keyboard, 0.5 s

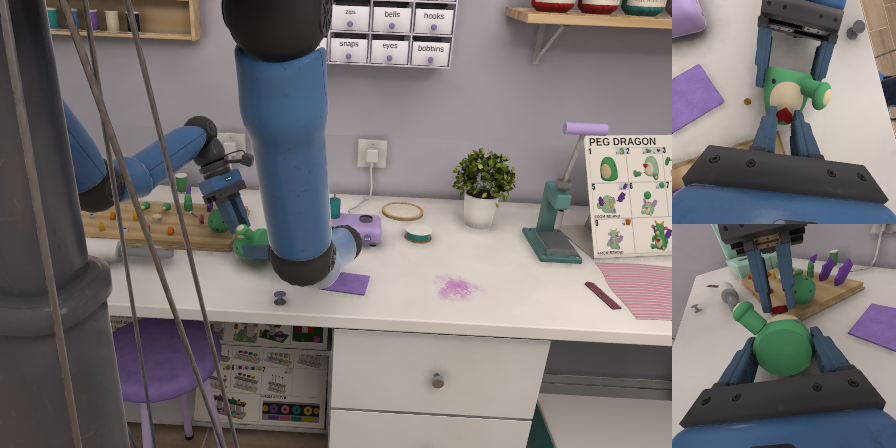R -152 581 1137, -84 27 47, 48 0 87, 72. L -201 549 1164, 39 89 -23, -49 -1 -87, 23. Base. Camera 626, 1 42 91, 100 -4 0

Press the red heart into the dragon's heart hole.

R> x10 L> d6 f9 s3 x22
